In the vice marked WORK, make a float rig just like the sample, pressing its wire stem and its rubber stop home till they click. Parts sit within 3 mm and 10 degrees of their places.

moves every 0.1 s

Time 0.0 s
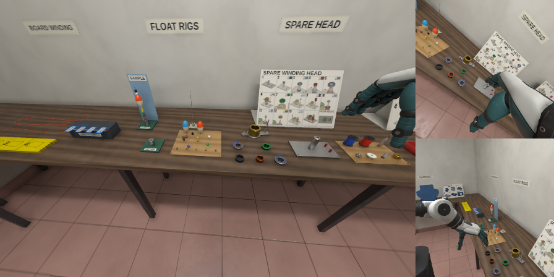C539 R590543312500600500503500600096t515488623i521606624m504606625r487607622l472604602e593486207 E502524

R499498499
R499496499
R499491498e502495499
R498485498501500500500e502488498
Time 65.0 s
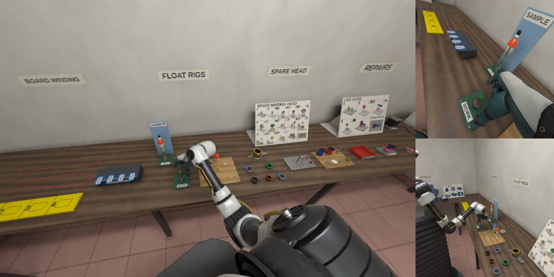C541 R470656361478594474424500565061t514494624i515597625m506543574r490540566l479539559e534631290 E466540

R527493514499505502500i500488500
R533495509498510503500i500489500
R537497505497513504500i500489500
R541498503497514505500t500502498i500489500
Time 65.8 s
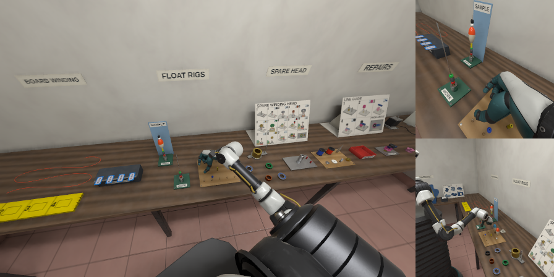C541 R498655367459589478448498585028t515514625i515572626m506543574r490540566l479539559e573622289 E466540

R540499503497515505500t500502500
R539499502497515505500t500503499i500494499m500500499r500500499l500500499
R536500503497514505500t500504500i500499500m500500501r499500500l500499500
R529503505497512505500t500505500i500501500m500500501
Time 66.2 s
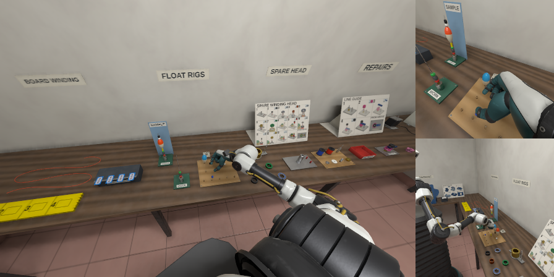C541 R514654369449585483467499594021t515520624i515567625m506543573r490540565l479539559e593608288 E466540

R522508508497510504500t500501500i500501500r500500501l500500501
R513515512t500502500i500501500
R507520515
R501519514
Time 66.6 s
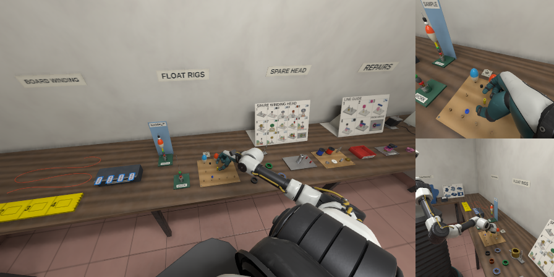C541 R520660374445582486475500597019t515523624i515570625m506543575r490540566l479539560e593607288 E466540

R498514510
R497507505
hold
hold
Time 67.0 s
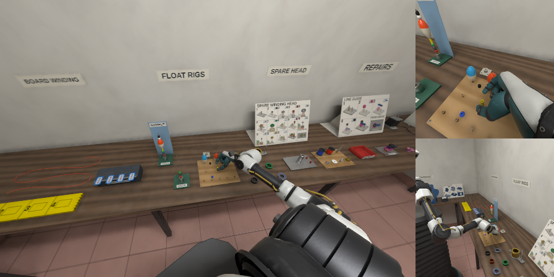C541 R520664377445582486475500597018t515523624i515570625m506543575r490540566l479539560e589612288 E466540

hold
R500505499500501500500t500505500i500495500
R500511499500501501500
R499513499t500505500i500495500
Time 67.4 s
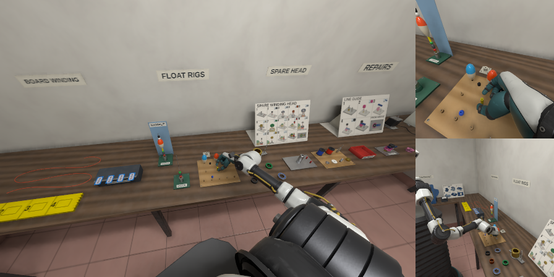C541 R520667377444582486476500597012t515528624i515566626m506543575r490540566l479539560e588613288 E466540

R499510499t500505500i500495500
R499506499t500504500i500495500
Rt499504500i500494500
Rt500505500i501494500
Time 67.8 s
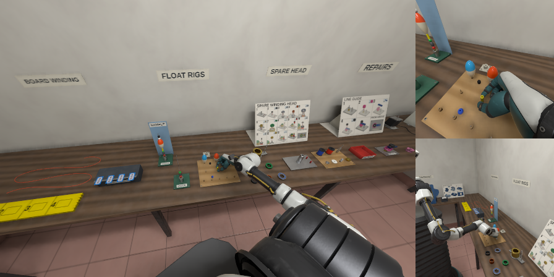C541 R520670376444582486476500597004t515532625i516560626m506543575r490540566l479539560e586615287 E466540

Rt500505500
Rt500502499i500497499
Rt501504498i501494498m500500498r500500498l500500498
Rt500502500i500499500m500501500r500500499l500500499
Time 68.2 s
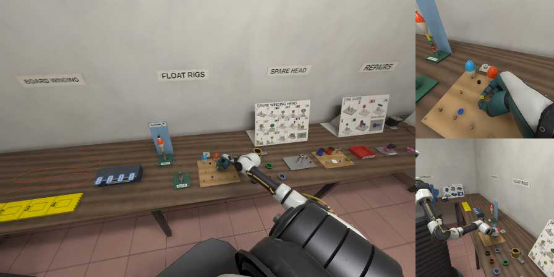C541 R520670376444582486476500597000t515536624i516557625m506543574r490540565l479539559e586615287 E466540

R499494499t500503500i501496499m500500499
R499487499t500505499i501494498m500500497r500501498l501500498
R498479499r500500497
R497473498t501506498i501494498m500500497l501500497
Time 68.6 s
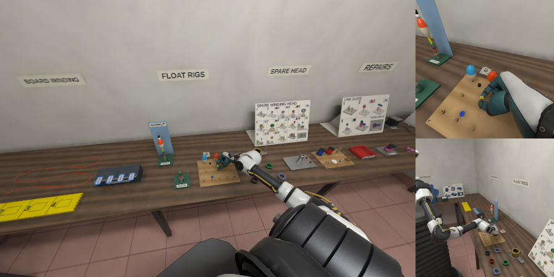C541 R520664376444582486476500597000t515536624i516556625m506544571r490540563l479539557e588613288 E466540

R491469496500497500500m500500497r500500497
R481466494500492500500m500500497l500501498
R471464492500488500500m500500497r500501498
R465461490500486500500
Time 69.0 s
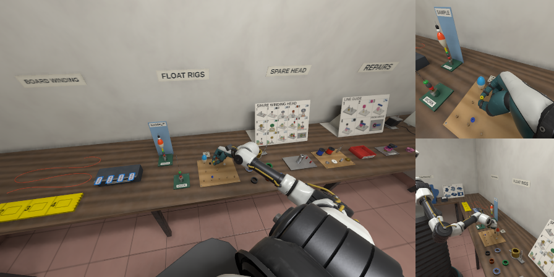C541 R512651374446582480465500594000t515536624i517556625m506544568r490541560l479540555e591608291 E466540

R463459489500485500500
R463459488500485500500r499501498l500501499
R463459488500485500500
R464459488500485500500
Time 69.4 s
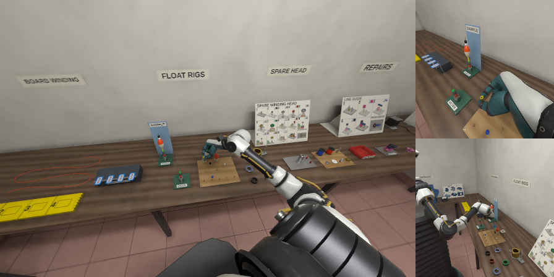C541 R498635369451582470447500585000t515536624i517556625m506544567r490542559l478541554e584610298 E466540

R463458489500485500500
R462458488500485500500
R463459489500484500500
R466463489500484500500
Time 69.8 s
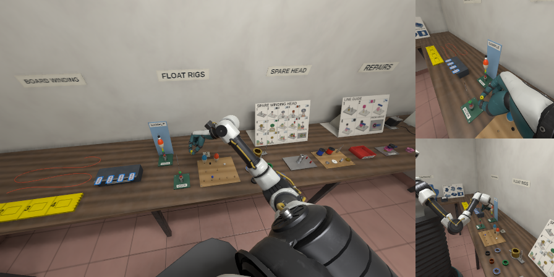C541 R484620364459582460430499571000t515536624i517556625m506544567r490542559l478541554e567615306 E466540

R467471489500487500500
R466480488500492500500
R468490488
R474497490
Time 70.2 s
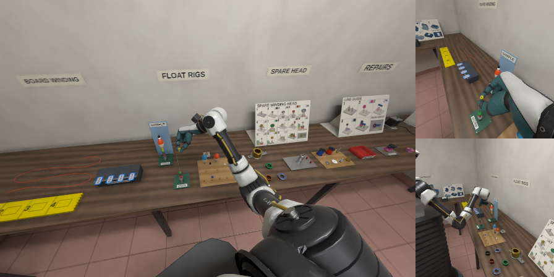C541 R471613360463582456423499564000t515536624i517556625m506544567r490542559l478541554e547618310 E466540

R484500493
R493500496
hold
hold
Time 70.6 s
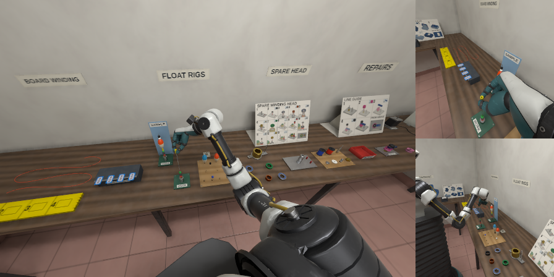C541 R469614359463582456423500564000t515536624i517556625m506544567r490542559l478541554e541620309 E466540

hold
R499500499497500499500
R499501499495500499500
R499502499
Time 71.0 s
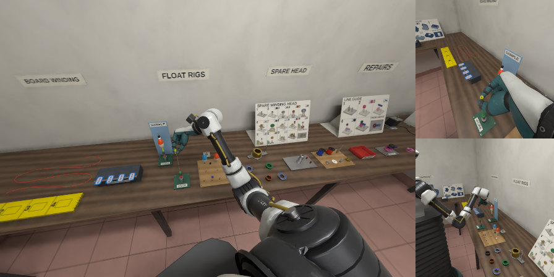C541 R469614359464580453423503564000t515536624i517556625m506544567r490542559l478541554e540619309 E466540

R500504499
R500505499
R500505499
R500506498
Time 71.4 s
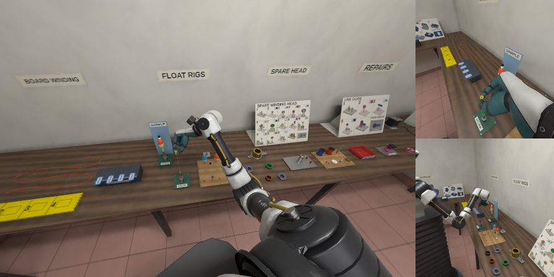C541 R469617359464580453423503564000t515536624i517556625m506544567r490542559l478541554e541620308 E466540

R499510498
R499517498
R500524499
R500532499
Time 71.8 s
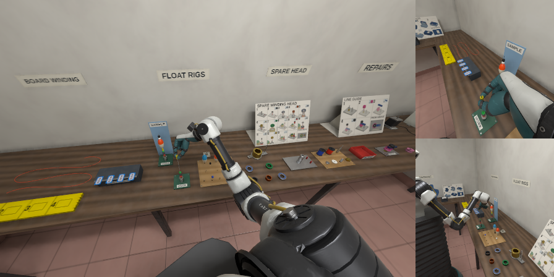C541 R469625359464580453423503564000t515536624i517556625m506544567r490542559l478541554e541622306 E466540

R500536499
R500538498
R500538498
R499535498
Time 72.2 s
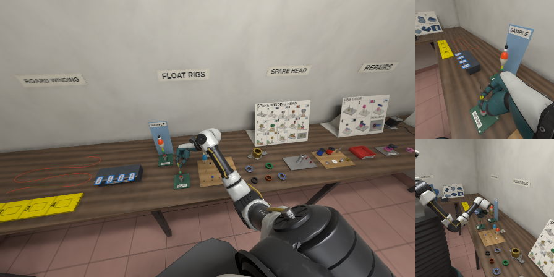C541 R469641359464580452423503564000t515536624i517556625m506544567r490542559l478541554e541626300 E466540

R499530499
R500522499
R500514499
R500506499
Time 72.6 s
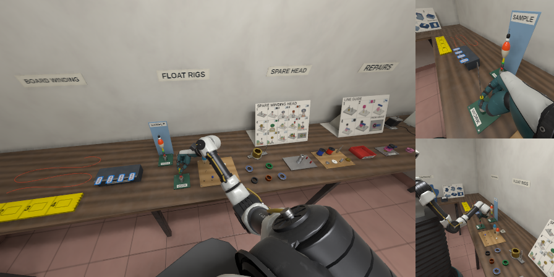C541 R469649359464580453423503564000t516536624i517556625m506544567r490542559l478541554e541627297 E466540

hold
hold
hold
R499497498t500503499i500497499
Rt501500500i500499500
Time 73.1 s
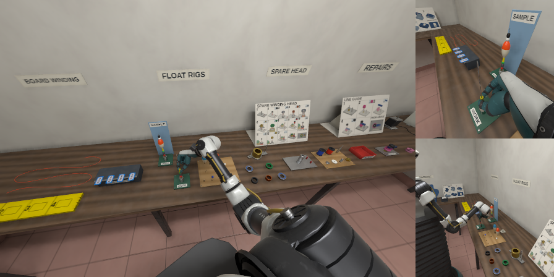C541 R469650359464580453423503564000t515536624i516556625m506544567r490542559l478541554e541627297 E466540

R500497499t500498500i500502500
R502496501t500496500i500504500
R509494509t499490500i499512500m500500502r500500502l500499501
R518492518t500478500i499523500l501498503
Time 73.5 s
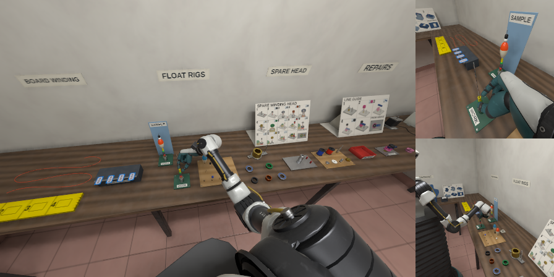C541 R471648361464580453423503564010t515529624i516564626m507544568r490541560l478541554e542627298 E466540

R531493526501501500500t500477500i499524500m500500502l500499504
R541495529501503500500m500500502r500500502l501499504
R548496529501504500500m500500505r500500502
R548497528501503500500r500500502
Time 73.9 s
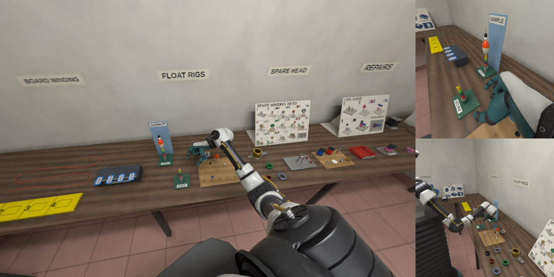C541 R487647373462581455426502567040t515509624i515585625m507543572r490541563l479539558e554620305 E466540

R548497528501503500500r500500502l500500501
R548497530502503500500r500500502l500500501
R548498529502503500500
R547498528502503500500
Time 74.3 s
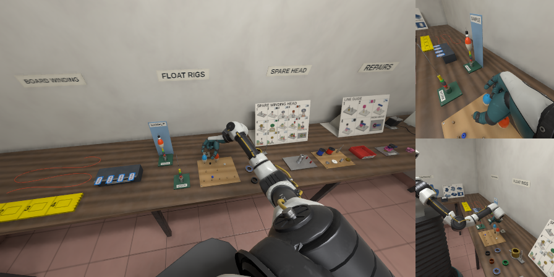C541 R506647385460581458428501570041t515508624i515585625m506544574r490541565l478539560e564611312 E466540

R541500524501503500500r500499501
R534504520501503500500
R521510512r500499501
R510514505
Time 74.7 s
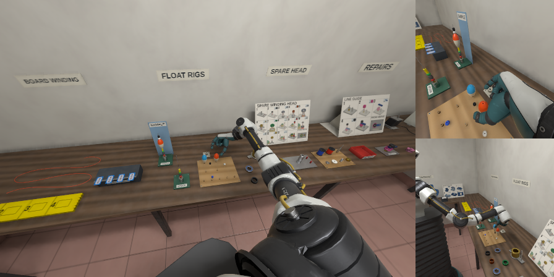C541 R518650393458582460431500572041t515508624i515585625m506544574r490540566l478539560e566605316 E466540

R502510500
hold
R500499498
hold
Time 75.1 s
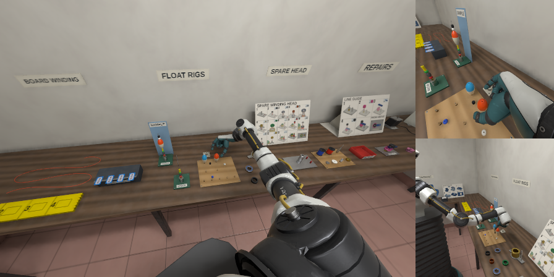C541 R519652393459582460431500572041t515508624i515585625m506544574r490540566l478539560e564605317 E466540

hold
hold
R499505499t500506500i500494500
R499513499t500512500i500488500
R499518499i500488500
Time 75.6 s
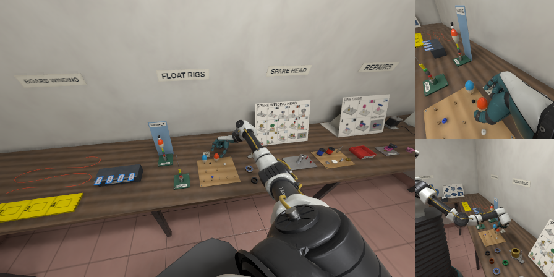C541 R518655393459582460431500572033t515513624i515579626m506544574r490540566l479539560e563606317 E466540

R500518499t500510500i500488500
R499515499t500509500i500495500
R500511498t499500500i500499500
Rt500503499i500494499m500500499r500500499l500500499
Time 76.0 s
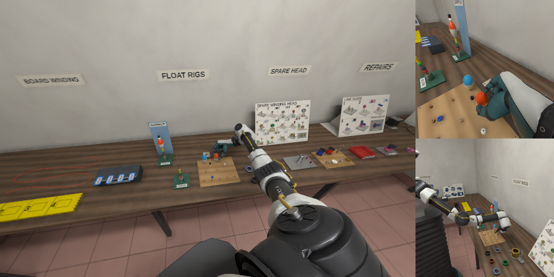C541 R518662393459582460431500572018t515524624i515570626m507544574r490540566l479539560e559606318 E466540

R500500498t500506499i501489498m500500497r500500497l501500497
Rt501507499
Rt501508498i501492498m500500497r500500497l501501497
Ri501492498m500500497r500500497l501501497
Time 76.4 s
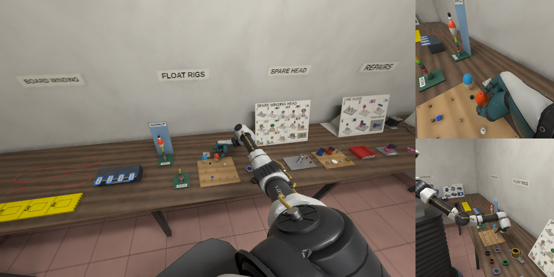C541 R518663393459582460431500572016t515524624i515566625m507544571r490540563l479539557e558606318 E466540

Rm500500497
Rm500500497r500500497l500500498
Rm500500497r500501497l500500498
hold
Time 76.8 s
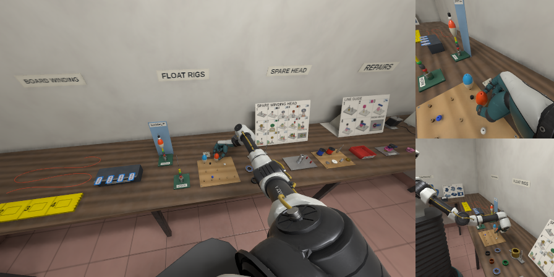C541 R518663393459582460431500572016t515524624i515566625m507544566r490541558l479540553e559606318 E466540

Rm500500497r500501498l500501498
R501497497
hold
Ri501491498m500501498r500501499l500501499
hold
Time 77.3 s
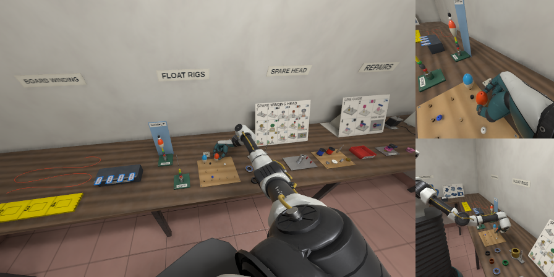C541 R519663393459582460431500572016t515524624i515566625m507544564r490541557l478541552e559606318 E466540

hold
R500490498t501507499r499501499
R500483498
R500479498
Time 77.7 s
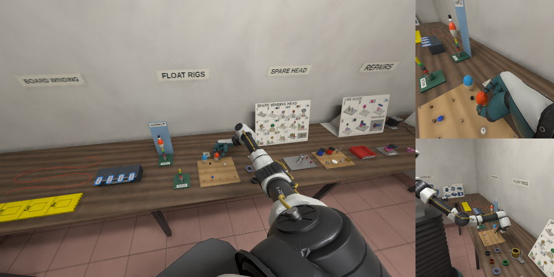C541 R519660393459582460431500572016t515524624i515566625m507545562r490543556l478542551e561606317 E466540

R500479498
R498474497
R495470495
R486468490500499500500
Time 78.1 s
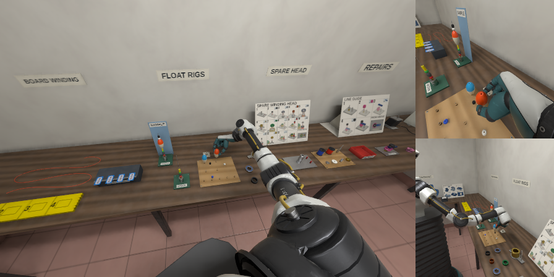C541 R518651392459582460431500572016t515524624i515565625m507545562r490543556l478542551e565606316 E466540

R477468484500498500500
R469465478500498500500
R467463476500498500500
R466462475500497501500
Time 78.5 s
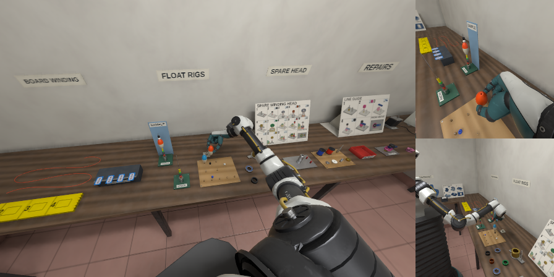C541 R507638385460582459429500570016t515524624i515565625m507545562r490543556l478542551e569607313 E466540

R465462475500497501500
R465462476500497500500
R465462476500497500500
R465462476
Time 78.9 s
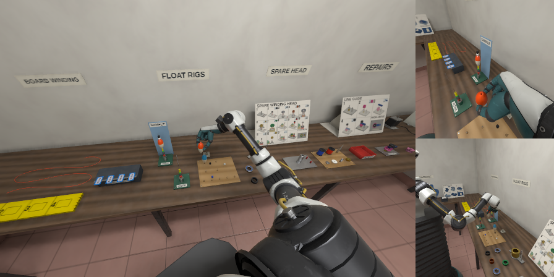C541 R494623376462582458426500567016t515524624i515565625m507545562r490543556l478542551e566609313 E466540

R465463476499497500500
R465462475499497501500
R465465475500497501500
R466474475500498500500
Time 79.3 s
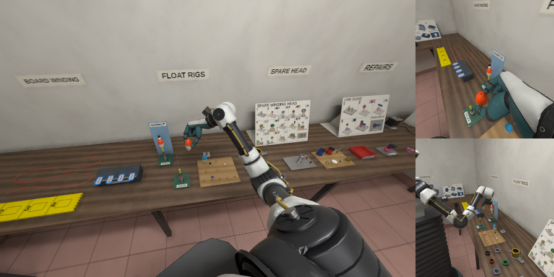C541 R480609367462582456424500565016t515524624i515565625m507545562r490543556l478542551e555612315 E466540

R467485477
R473494481500499500500
R481499486
R490500492
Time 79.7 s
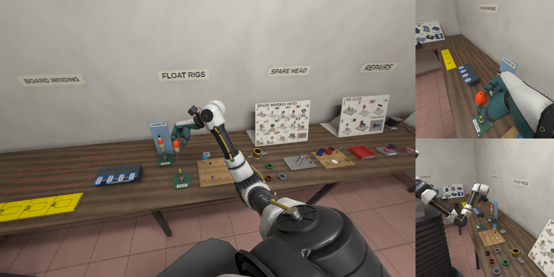C541 R470606360463582456423500564016t515524624i515565625m507545562r490543556l478542551e542616313 E466540

hold
hold
hold
hold
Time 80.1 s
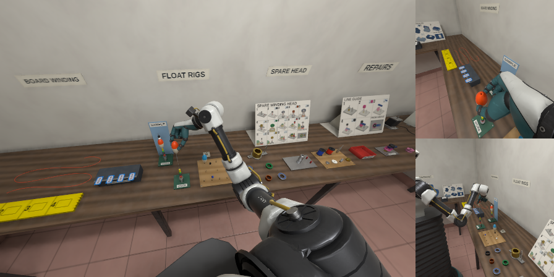C541 R469606359463582456423500564016t515524624i515565625m507545562r490543556l478542551e540617312 E466540

hold
hold
R499499498
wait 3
R499500499
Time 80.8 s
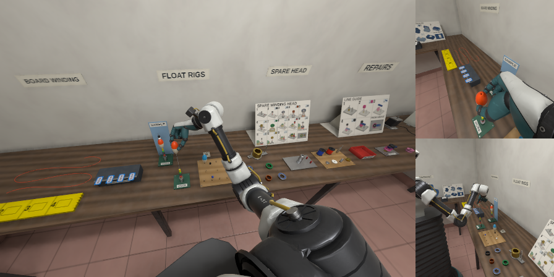C541 R469606359463582456423500564016t515524624i515565625m507545562r490543556l478542551e540617312 E466540

R499502499
R499504499
R499504499
R499505499
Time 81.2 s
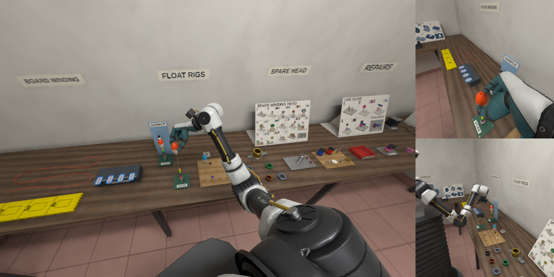C541 R468608359463582456423500564016t515524624i515565625m507545562r490543556l478542551e540617311 E466540

R500505499
R500507498
R500510498
R500518498
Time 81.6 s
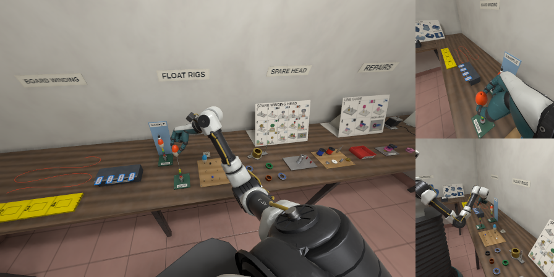C541 R468612359463582456423500564016t515524624i515565625m507545562r490543556l478542551e540619310 E466540

R500526499
R500534499
R499539499
R499539498
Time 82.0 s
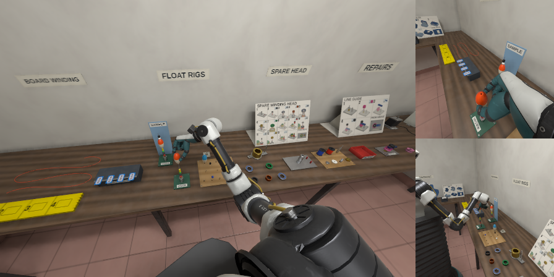C541 R468627359463582455423500564016t515524624i515565625m507545562r490543556l478542551e541623304 E466540

R500535498
R500525499
R500516499
R499507499
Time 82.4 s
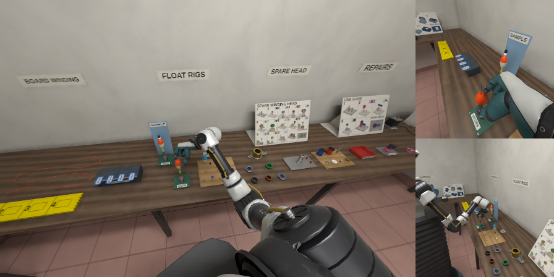C541 R468637359463582456423500564016t515524624i515565625m507545562r490543556l478542551e542626300 E466540

hold
hold
R500498498
hold
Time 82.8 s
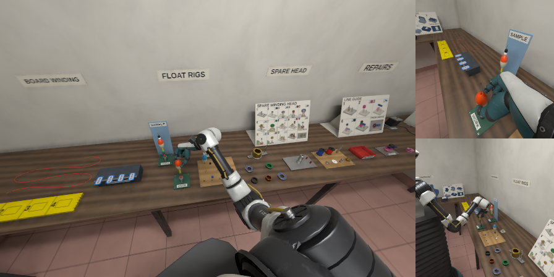C541 R468637359463582456423500564016t515524624i515565625m507545562r490543556l478542551e541626300 E466540

Rt500507499i501494499
Rt500498502i500506502m500500502
Rt499484502i499519502m500499506r500499502l500499501
Rt500472500i499534499m500498508r500498506
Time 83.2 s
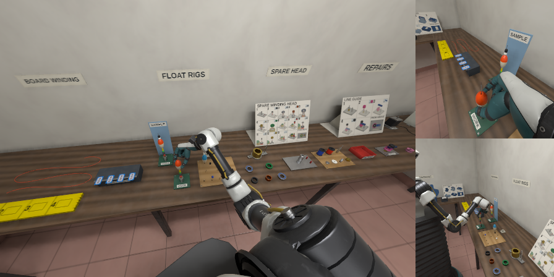C541 R468637359463582456423500564031t515515626i515578628m507544566r490542557l478541551e542626300 E466540

Rt500472499i500533497m500499508r501497506l500499504
Rt501482498m499500506r500499507l501498507
Rt500489498
Rr500501503l500500503
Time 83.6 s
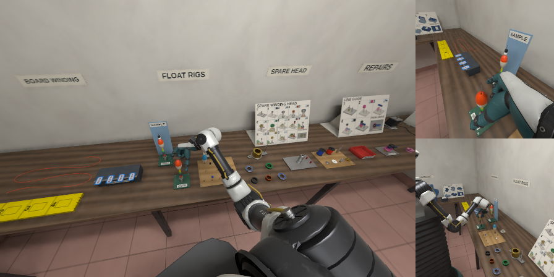C541 R468637359463582456423500564069t515490624i515605624m506543574r490540565l478539558e542626300 E466540

Rm500500501r500500502l500500502
hold
Rt500499500
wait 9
R507495508t500510502i500486502
R516493517t500514501i500483498
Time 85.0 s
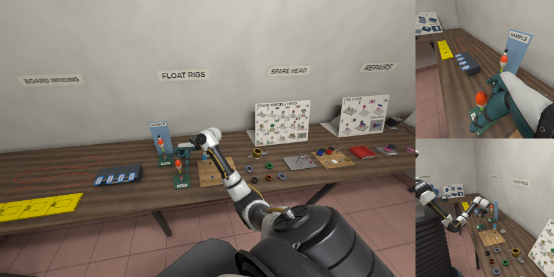C541 R469637360463582456423500564068t515489623i515602625m506543574r490540566l478539560e542625301 E466540

R527496522501501499500t500514501i500485496
R534504520502501498500i500488485
R539510517503501498500i501489485
R542514515503500498500t500500497i501490488
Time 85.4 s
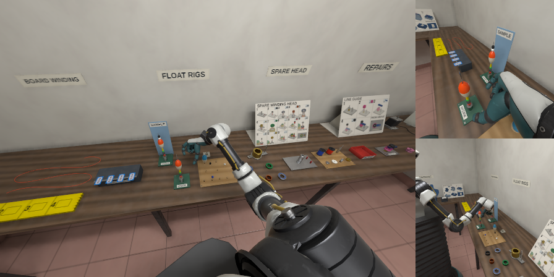C541 R482638369464583458423500564042t515504625i515579612m506543574r490540566l478539560e554620305 E466540

R543516513503500497500t500505493i501490496
R543517514503500497500t501511485i501496499
R543517514504501497500t500511484i500496500
R543517514504501497500t500509488i500498500
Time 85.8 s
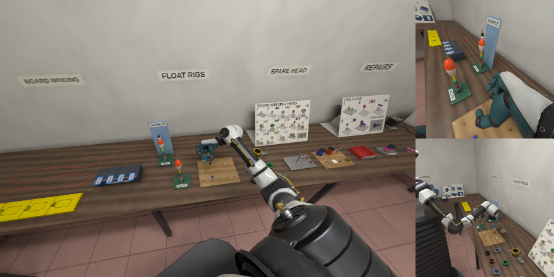C541 R499645375467586462424500565028t516515612i517572607m506543574r490540566l478539560e567615306 E466540

R543517514504501497500t501509495
R543517514503501497500t499500500i500497500r500500499
R542517514503500497500t500501500i501496499m500500497r500500497l501500498
R541518514504500497500t501502499i500501500m500501500r500501500l501500500
